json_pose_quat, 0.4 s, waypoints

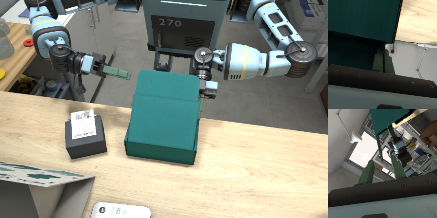R 501 -142 225, 6 99 -12, -66 -5 -75, 40. L 539 98 117, 91 0 -41, 1 100 3, 2. Base. Camera 1080 55 765, -65 -8 -76, -15 99 3
{"right": {"position": [0.501, -0.142, 0.225], "rotation": [0.628, -0.694, 0.283, 0.210], "gripper": 0.040}, "left": {"position": [0.539, 0.098, 0.117], "rotation": [0.545, 0.013, 0.838, 0.007], "gripper": 0.002}, "base": [0.000, 0.000, 0.000]}

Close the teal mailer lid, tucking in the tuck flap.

{"right": {"position": [0.503, -0.142, 0.231], "rotation": [0.652, -0.666, 0.281, 0.230]}, "left": {"rotation": [0.547, 0.014, 0.837, 0.011], "gripper": 0.000}}
